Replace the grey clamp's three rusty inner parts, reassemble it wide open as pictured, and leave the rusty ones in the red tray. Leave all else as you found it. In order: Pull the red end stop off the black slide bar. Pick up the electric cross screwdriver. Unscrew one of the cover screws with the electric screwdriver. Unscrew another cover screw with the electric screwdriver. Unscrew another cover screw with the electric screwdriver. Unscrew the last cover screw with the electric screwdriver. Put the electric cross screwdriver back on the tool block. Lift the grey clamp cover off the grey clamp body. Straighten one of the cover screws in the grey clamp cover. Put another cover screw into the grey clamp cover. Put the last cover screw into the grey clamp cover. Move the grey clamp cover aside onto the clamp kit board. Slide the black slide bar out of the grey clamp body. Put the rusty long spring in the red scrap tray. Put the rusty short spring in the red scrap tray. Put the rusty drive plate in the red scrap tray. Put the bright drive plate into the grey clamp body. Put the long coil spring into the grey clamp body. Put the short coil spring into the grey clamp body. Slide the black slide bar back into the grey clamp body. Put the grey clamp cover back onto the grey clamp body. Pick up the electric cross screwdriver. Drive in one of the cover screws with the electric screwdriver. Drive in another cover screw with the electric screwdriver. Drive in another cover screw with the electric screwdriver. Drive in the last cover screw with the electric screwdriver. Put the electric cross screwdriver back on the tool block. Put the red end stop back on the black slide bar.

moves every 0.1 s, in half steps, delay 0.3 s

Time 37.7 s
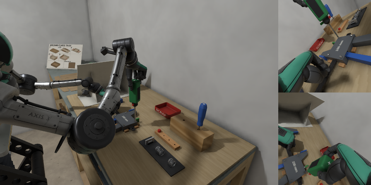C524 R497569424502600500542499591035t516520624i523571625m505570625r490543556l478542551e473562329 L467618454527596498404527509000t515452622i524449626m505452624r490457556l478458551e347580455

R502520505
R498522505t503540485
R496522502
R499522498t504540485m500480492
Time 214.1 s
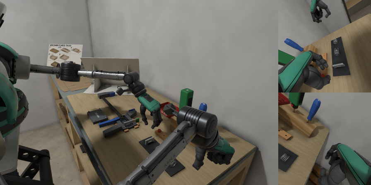C524 R551597338499600500585501553015t517525606i517567607m507543573r490540565l479539559e467567273 L512606400502600499421502561021t516470623i523434625m506433625r490460565l479461559e414560446

L497506469502532504500e524480461
L499514478501522502500e517484470
L499522487500512500500e510492483
L500518496
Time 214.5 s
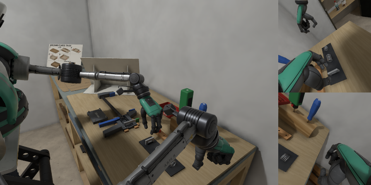C524 R551597338499600500585501553018t516524606i517570607m507543574r490540566l479539560e467567273 L512607392499600499440500580029t515475624i523431625m506431625r490460566l478461559e419559438

hold
hold
hold
L498516501t500495500i500505500m500505500
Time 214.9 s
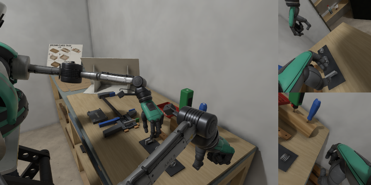C524 R551597338499600500585501553018t516524606i517570607m507543574r490540566l479539560e467567273 L512610390499600499446500584030t515475624i523431625m506431625r490460566l478461559e421557434

L498534501t501489498i500505499m500504499r500500499l501500499e500504496
L500538500t500498500i500502500m500501500r500500501l501500500e501504493
L500528500t500496499i500502499m500502499r500500501
L499518498t501487496i499508498m500507498r500500498l500500499
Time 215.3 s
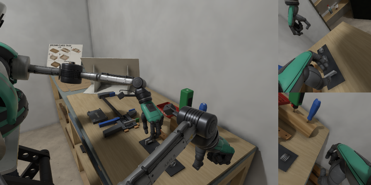C524 R551597338499600500585501553018t516524606i517570607m507543575r490540566l479539560e467567273 L512613390499600499446500584025t515473624i523433626m506433625r490460566l478461559e421558433

Lt500499500i500501500m500501500r500500499l500500501
Lt500493498i500504499m500503499r500500498l500500499
Lt499509503i501496502m500497502r500500501l500500501
Lt499507502i501497501
